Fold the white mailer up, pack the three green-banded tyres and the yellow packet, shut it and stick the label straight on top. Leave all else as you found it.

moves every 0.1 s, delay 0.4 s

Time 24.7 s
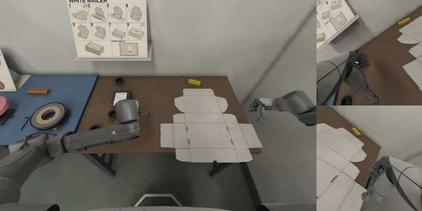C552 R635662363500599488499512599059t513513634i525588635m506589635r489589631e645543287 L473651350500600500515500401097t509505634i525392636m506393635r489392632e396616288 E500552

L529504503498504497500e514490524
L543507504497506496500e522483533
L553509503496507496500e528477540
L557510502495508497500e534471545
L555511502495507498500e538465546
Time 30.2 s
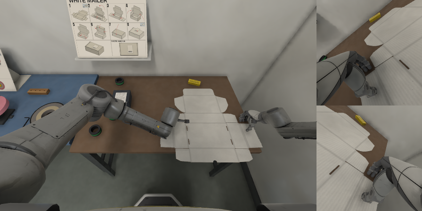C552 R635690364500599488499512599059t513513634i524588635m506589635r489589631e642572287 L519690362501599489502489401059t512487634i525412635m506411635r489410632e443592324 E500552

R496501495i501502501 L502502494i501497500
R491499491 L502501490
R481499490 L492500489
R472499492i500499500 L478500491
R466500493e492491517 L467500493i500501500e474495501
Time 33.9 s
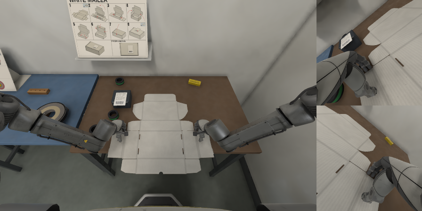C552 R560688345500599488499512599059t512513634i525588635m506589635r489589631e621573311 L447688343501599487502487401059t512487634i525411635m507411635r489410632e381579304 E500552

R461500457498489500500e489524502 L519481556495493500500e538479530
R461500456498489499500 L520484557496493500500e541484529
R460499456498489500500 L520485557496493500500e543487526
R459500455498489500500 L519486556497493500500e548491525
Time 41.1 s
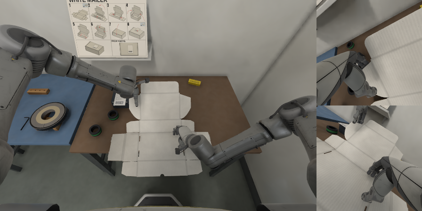C552 R530681333484599507487491599059t512513634i525589635m506589635r489589631e614588310 L467659383509595470528469409059t512487634i525412635m507411635r489411631e412549329 E500552

R542514500501518506500e515505473
R522525499501509503500e504519478
R507524499501504501500e497521487
R501516499
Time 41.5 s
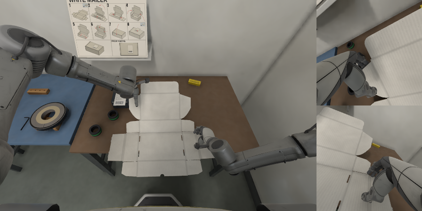C552 R553681334474596514522492597059t512513634i525589635m506589635r489589631e632587293 L467659383509595470528469409059t512487634i525412635m507411635r489411631e412549329 E500552

R499508499500500500500 Lr500500501
Rt500501500
R500508499
Lr500501500
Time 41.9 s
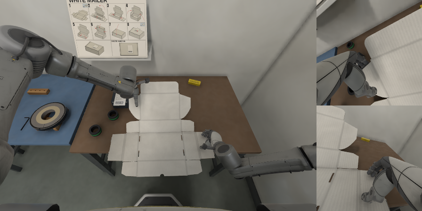C552 R565689335471594519539493592060t512512634i525589635m506589635r489589631e636591283 L467659383509595470528469409059t512487634i525412635m507411635r489411631e412550329 E500552

hold
hold
L499493493501501500500
L498486484504502501500
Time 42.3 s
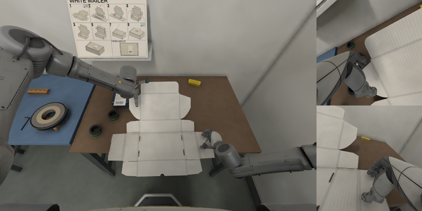C552 R565689336470594518539494592060t512513634i525589635m506589635r489589631e637591284 L467659384509595470528469409059t512487634i525412635m507411635r489410632e413550330 E500552

L497476470508506502500r500501499
L497470457511511503500
Rr499500501 L497470446516515503500e464489483
L497475438521516502500e462500481
L496483433523517501500e464517480
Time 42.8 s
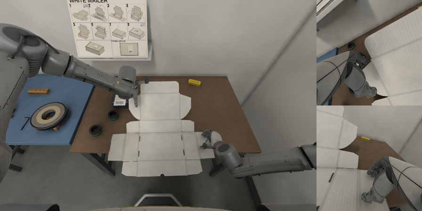C552 R565689336470594518539494592060t512513634i525589635m506589635r489589631e637591284 L467657381508596473526471408059t512487634i525412635m507411635r489410632e410548329 E500552

Rt500501501 L496491432524518500500e469531480
L496500438522521497500e466542473
L495507445520524495500e455551458
L493512452518526494500e452546448
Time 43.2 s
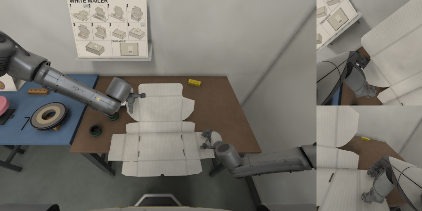C552 R565689336471594518539494592060t512513634i525589635m506589635r489589631e637591284 L465645361500600496509496400059t512487634i525411635m507411635r489411631e395544322 E500552

L492517454517527493500i500502500e455535445
L493524453515525493500i500503500
R500508499 L494531449512522493500e476526459
L498536449507514495500e487534465
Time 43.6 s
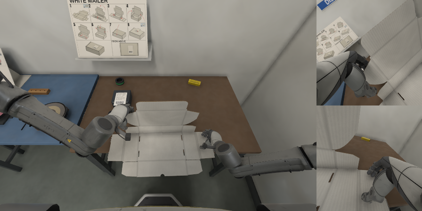C551 R565689336470594518539494592060t512513634i525589635m506589635r489589631e637591284 L465642339505597525484526405060t512487634i525410635m507411635r489411631e380560310 E500552

L500537453502506498500i500503500e497537474
Rr498500500 L501530465500502499500e503530485
L501519479e504518493
L501510490
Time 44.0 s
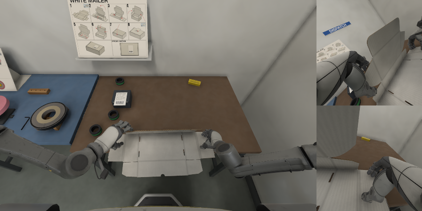C551 R566689336471594518538494592059t512513634i525589635m506589635r489590631e637591284 L463651318527585544455552428059t512487634i525411636m507411635r489411631e366574290 E500552

hold
hold
hold
hold
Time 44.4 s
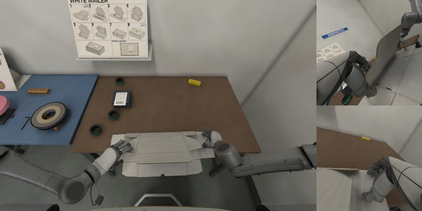C551 R566689336470594518538494592059t512513634i525589635m506589635r488590631e637591285 L463663304532583545452555432059t512487634i525412636m507411635r489411631e366586282 E500552

hold
Rt500500499r499500501 Li500501499
Rt500500499
Rt500501500
Rt500501501 L501498500
Rr500500501 L501493505
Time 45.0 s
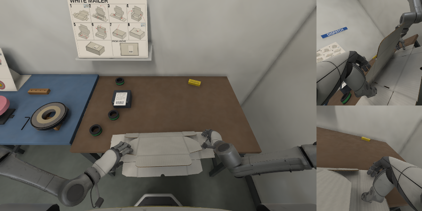C551 R566689336471594518538494592059t512513634i525589635m506589635r488589631e637591285 L463664303532584545452555431059t512487634i525412636m507411635r489411631e366587282 E500552

L500487513i500502501
L500476528499500501500
L500468541498499502500e496465515
Rr499500500 L502465548494491503500e502469519
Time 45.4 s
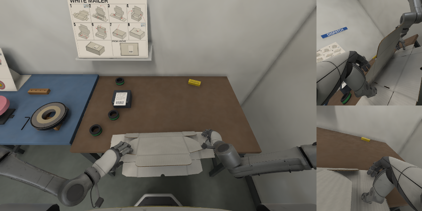C551 R566689336471594519539494592060t512513634i525589635m506589635r488589632e637591285 L463663303532584545452555431059t512487634i525411635m507411635r489411631e366587282 E500552

L505468549490482505500i500499500e509479524
L507474546487477507500e520489531
L509480543485474507500e528493538
L509485544482473507500e533487543
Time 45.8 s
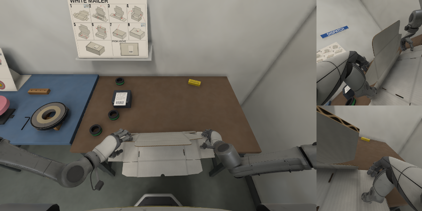C551 R566689336471594519539494592060t512513634i525589635m506589635r489589632e637591285 L463655314530585543452553430058t512487634i525413636m507411635r489411631e365577286 E500552

L507485544482475506500e534481540
L501477531490479504500e523480527
L494470513500483502500e510485513
L491472499506488501500
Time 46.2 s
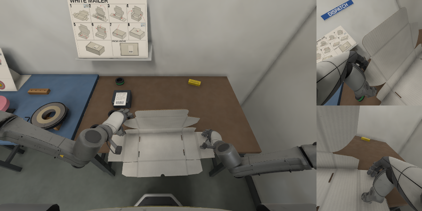C551 R566689336471594518539494592060t512513634i525589635m506589635r489589631e637591285 L464644335510595530477531408059t512487634i525412636m507411635r489411631e371570298 E500552

Rt500502501 L491481492508492501500
L495490494
L499498498502498501500
hold
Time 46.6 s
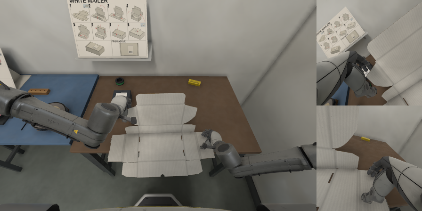C552 R565689336471594518539494592060t512512634i525589635m506589635r489589631e636591284 L463634345500598520503520402059t512487634i525411636m507411635r489411631e379562309 E500552

hold
L500499499
Rt500501500
R500504499 L500504497
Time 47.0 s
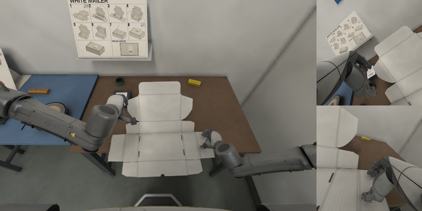C551 R566689336470594518539494592059t512513634i525589635m506589635r489590631e637591284 L461630344498597526508526404059t512487634i525411636m507411635r489411631e379563309 E500552

R500496499 L502511494501501500500
R495485499502496499500 L503522487503502500500e504521498
R487473499502488497500t500500499r501500500 L505535478506503500500e507535496
R479475498502480495500 L506545470507504500500e511545493
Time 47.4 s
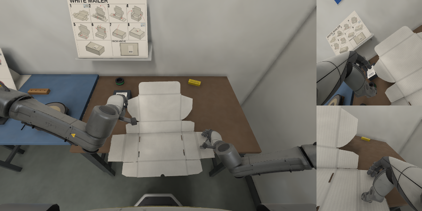C551 R565689336470594518539495592059t512513634i525589635m506589635r489589631e637591284 L461630344498597526508526404059t512487634i525411636m507411635r489411631e380563309 E500552

R473487498503474494500t500499500 L508549466507505500500e514549491
R470497498503469494500 L514546464508506500500e519550491
R470500499502468494500 L523539461508507499500e521555484
R472500500502468493500 L530532458508507499500e518563468
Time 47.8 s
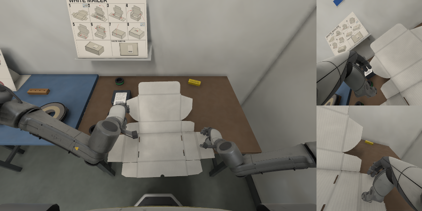C552 R562682335471594516528492596058t513514634i525589635m506589635r488589632e638587284 L463641337499595531505531405059t512487634i525412636m507411635r489411631e381572307 E500552

R472499499502468493500 L532528457508507499500e515566454
R471499498502468494500 L532526456508507499500e515560450
R471499498502468494500 L532526456508508499500e518549456
R471499499502468493500 L531528458507509498500e517539460
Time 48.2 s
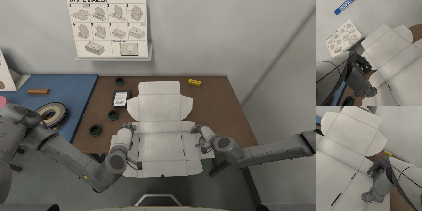C552 R550681334475596509484487598059t512513634i525589635m506589635r489589632e635583291 L471659322502591542497542409059t512487634i525412636m507411635r489411631e388594302 E500552

R471500500502468493500 L529532460505511498500e517529469
R470500499501468493500 L527536461503512499500e519521481
R470499498501468493500 L525538464502513499500e521516489
R470503498502469493500 L520538479501510499500e519512494
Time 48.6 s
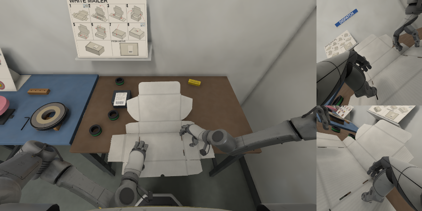C552 R539681334482598503441487579059t512513634i525589635m506589635r489589632e629579302 L485670305507585552488553416059t512487634i525412636m507411635r489411631e396620284 E500552

R471511498502472494500 L513536503e516507501
R477518499501479495500 L506526519499500500500e511501506
R489522499 L501512522499498500500e505497509
R497521499 L500502515
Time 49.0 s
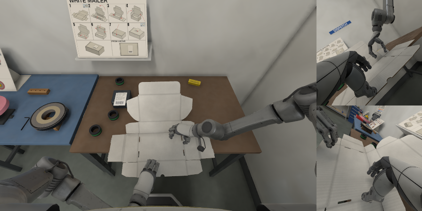C552 R527682333492600500410493544059t512513634i525589635m506589635r489589632e618574314 L498685290517582555475558422059t512487634i525412636m507411635r489411631e405631273 E500552

R500516498500500500500 L500499507
R501513498 L500494501500499500500
R501513498 L499488500500498500500
L500480501
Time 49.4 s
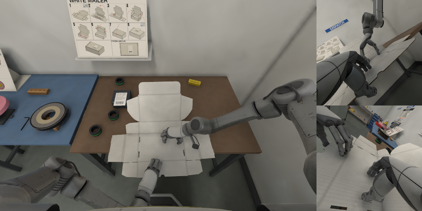C552 R520689332498600501402498520059t512513634i525589635m506589635r489589632e607580319 L500694295518582555475558422059t512487634i525412636m507411635r489411631e411632274 E500552

Rt500502500 L500473503e493494508
L500470509497500501500e492491513
Rt500502501 L501471515493500502500e491487517
Rm500501501 L501474521490500503500t501496500e491484520
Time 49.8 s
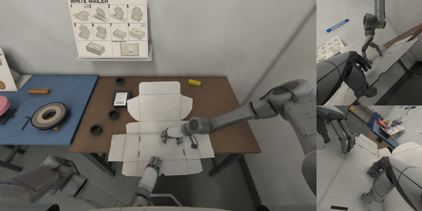C551 R520691334499600501402499521060t512512634i525588635m506588635r489589632e606581321 L500692298517582555476558422060t512487634i525412636m507411635r489411631e410632276 E500552

L500478526489500504500t501494500e492482522
Rt500502501i500500501 L500484531489500504500e494481524
Rt500503501 L500490533489500504500t501492500e495481524
L500497534492500503500t502491500e497482521
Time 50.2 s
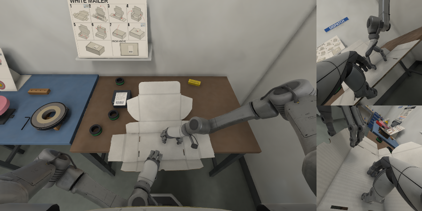C551 R520690334499600500402499521060t512512633i525589635m507589635r489589632e606581321 L500680302515586549476552418063t512491634i525412636m507411635r489411631e406628281 E500552

L499503534496500502500t502490500e498485517
L498507530t502489500e499490512
L499510524500500500500t502489500e500494507
L499508516t502488499e500497504
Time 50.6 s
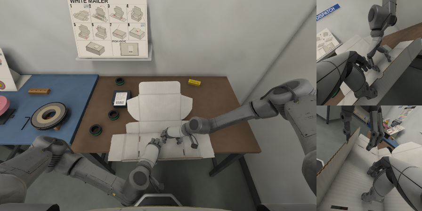C551 R520690334499600500402499521060t512512634i525589636m506589635r489589632e606580321 L500675312511592537474538411064t512492634i525412636m507411635r489411631e403620290 E500552

hold
Lt502490499
L500502502
hold
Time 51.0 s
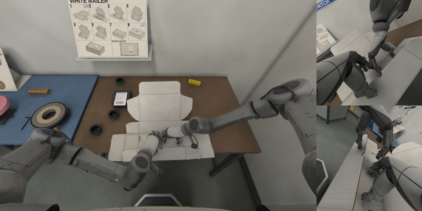C551 R520690334499600500402499521060t512513634i525589636m506589635r489589632e606580321 L499678325510594532473534410061t512489634i525412636m507411635r489411631e403616295 E500552

Lt501493500
Ri500500499 L500500499
Rt501503500 L500496494t501494500
L501494483
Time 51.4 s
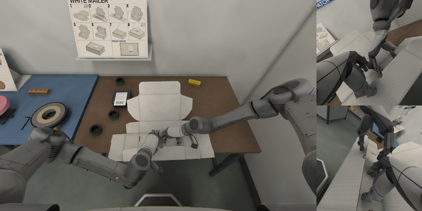C551 R520690334499600500402499521060t512513634i525589636m506589635r489589632e606580321 L499678325510594532473534410058t513485634i525412636m507411635r489411631e403615296 E500552

Rm500500501 L501493471502500500500t501497500e501510489
L501494462503499499500t500499500e504515484
Ri500499501m500500502 L501497459504497499500t500501500e506520478
L499495469499493500500t500503500
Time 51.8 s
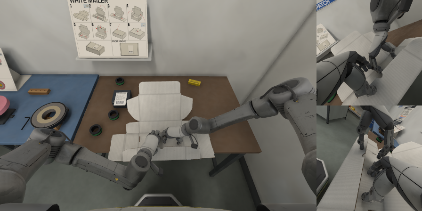C551 R520690334500600500402500521060t512513634i525589635m507589635r489589632e605580321 L499676323510594533473534410055t513483634i525412636m507411635r489411631e403616295 E500552

L495487487489488502500t499505500
L493484500484487504500t499505500
Rt501504500 L492487506486489504500
R501513498 L494492506491493502500e503499503
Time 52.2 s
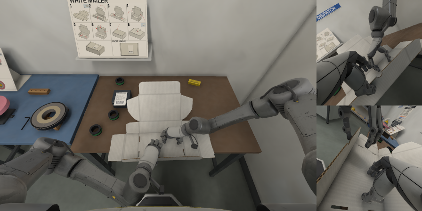C551 R520690334500600501402499521060t512513634i525589635m507589635r489589632e605580321 L499674310511593536475538411053t513481634i525412636m507411635r489411631e404621289 E500552

Rt501504501
Rt501505501
Rm500501501 L500500500
hold
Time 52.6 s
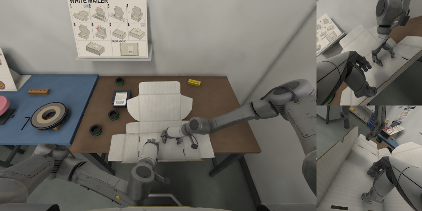C551 R520690334499600501402499521060t512512634i525588636m506588635r489589632e606581321 L496668308502598519491519402059t513486634i525412636m507411635r489411631e405625285 E500552

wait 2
Rt501505501 L501501502
Rm500501501
Ri500501500 L501501502
hold
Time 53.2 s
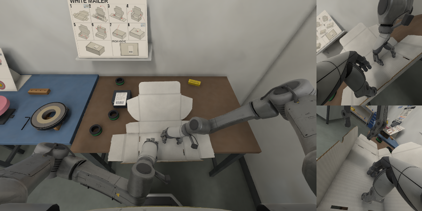C551 R520690334499600501402499521060t512512634i525588636m506589635r489589632e606581321 L496667308502598517492517402059t513487634i525412636m507411635r489411631e406624286 E500552

Rt501505500
hold
L496499505499499500500
L490498513497498499500
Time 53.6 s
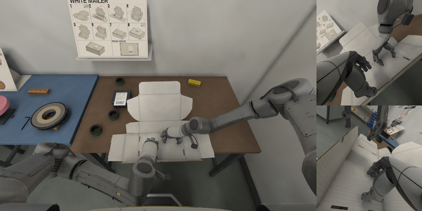C551 R520690334499600501402499521060t512513634i525589636m507589635r489589632e605580321 L496668308502598517492518402059t513487634i525412636m507411635r489411631e406624286 E500552

L480497526495496497500e478483507
Ri500499500 L471496538492494496500e469474509
L464495544491493495500e463468508
L460494545491493494500e460464504
L454496539492495493500e454462495
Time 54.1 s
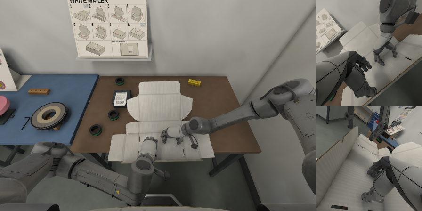C551 R520690334499600501402499521060t512513634i525589636m507589635r489589632e605580321 L494668311502599516493516401059t513487634i525412636m507411635r489411631e404623287 E500552

L449497532494497491500e450460485
L444499526495498489500e449459476
L442501523496499488500e454459472
L446508522495499489500e465465476
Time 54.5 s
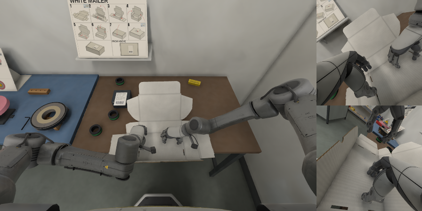C551 R520690334499600501402499521060t512513634i525589635m507589635r489589632e606580321 L482666325507600505502505400059t513487634i525412636m507411635r489411631e389610289 E500552

Rt501506501 L454517522494499491500e479474486
L471531523491499494500
L489543522489500497500
L507541517491500499500
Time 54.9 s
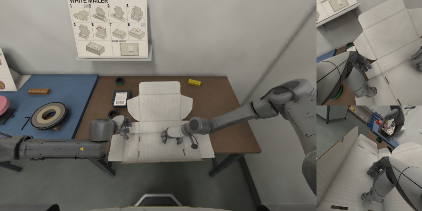C551 R520690334499600501402499521060t512512634i525588635m507589635r489589632e606580321 L458665338523597496506494400059t513487634i525412636m507411635r489411631e369593281 E500552

Rt501507500 L519530510495500501500
Ri500501500 L521516492
L517506474
L515496464504499500500e494513479
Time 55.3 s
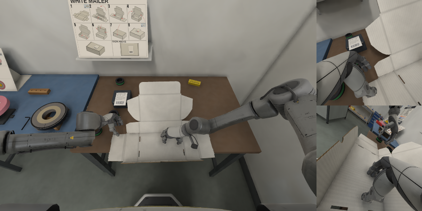C551 R520690334500600501402500521060t512512634i525588635m506588635r489589632e606580321 L445678347533593483505481402059t513487634i525412636m507411635r489411631e367588281 E500552

Rt501506500m500501501 L516488462507500500500
L523485466507500500500
L531487473505500500500
L539491483503500500500
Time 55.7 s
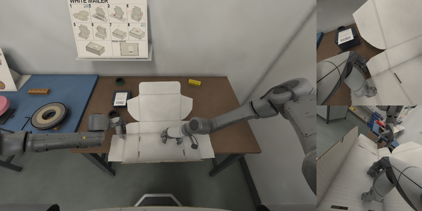C551 R520690333500600500402499521060t512513634i525589635m507589635r489589632e605580321 L451686345532592479505476403059t513487634i525412636m507411635r489411631e372595283 E500552

Rt501507500 L543495492e525522513
L544500501500494500500e533526516
L542505510500486500500i501502499e542533513
L538510517500481500500e547536509
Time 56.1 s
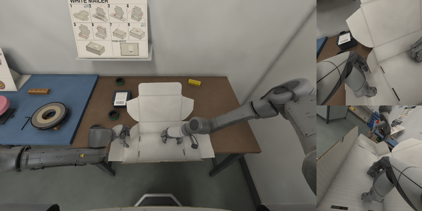C551 R520690334500600501402499521060t512513634i525589635m507589635r489589632e606580321 L459681332532594487506485401060t513487634i525410636m507411635r489411631e371602275 E500552

L533513522500479500500e549533508
L524513522500483500500i500499500
Ri500499500 L514512519500490501500
L505508512500496501500i500498501
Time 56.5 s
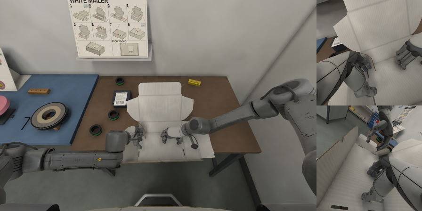C551 R520690334499600501402499521060t512513634i525589635m507589635r489589632e606580321 L479680331533594492516486402059t512487634i525412635m507411635r489411631e384613280 E500552

hold
hold
Rm499500501 Li500498500
Li500498500
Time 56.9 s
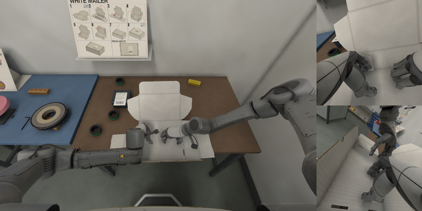C551 R520690334499600501402499521060t512513634i525589635m507590635r489589632e605580321 L488685340534594500538486409058t512487634i525413635m507411635r489411631e400623283 E500552

hold
Li500497500
hold
Ri500498500 L498497495500501500500i499497500
Rm500500502 L494493488500504500500
L482488480500513500500e468483495
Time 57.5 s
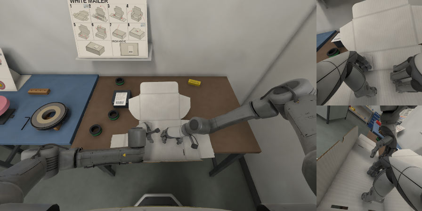C551 R520690334499600501402499521060t512513634i525589635m506589635r489589632e605580321 L489686341534594500539486409058t512487634i525413635m506412635r489411631e401624283 E500552

L469485475500521500500e450468494
L457487478499521500500i501500500e444460490
Ri500501500 L450492485500517499500i501501500e447459484
Rm500500501 L447496485503506500500e455471469
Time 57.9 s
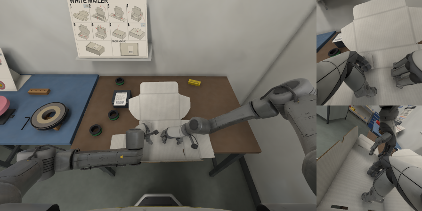C551 R520690334499600501402499521060t512513634i525589635m506589635r489589632e605580321 L487684337534594499534487407060t512487634i524410635m506412635r489411631e399623282 E500552

L448498480507493501500i500501500e465487453
L453501471513487503500e476501441
Rt501508501 L460504464518487506500e486509436
L472505467516490506500e494511446
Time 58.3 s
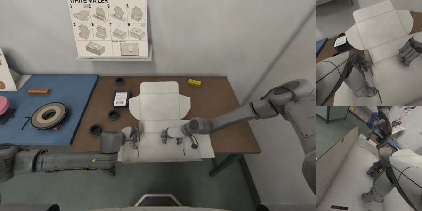C551 R520690334499600501402499521059t512512634i525588635m506589635r489589632e606580321 L469679329532594492509488401060t512487634i525410635m507412635r489411631e378609277 E500552

Ri500501501 L483504476512493504500e498508463
L492503488507496502500
Ri500501500 L498502496503498501500
hold
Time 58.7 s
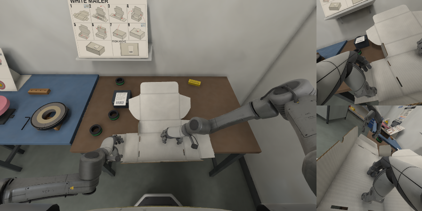C551 R520691334499600501402499521059t512513634i525588635m506589635r489589632e606581321 L450680317526596515525508404059t512487634i525411635m507412635r489411631e367607254 E500552

Rt501507500
L500500500
L501501494502500501500
L501502486504500502500
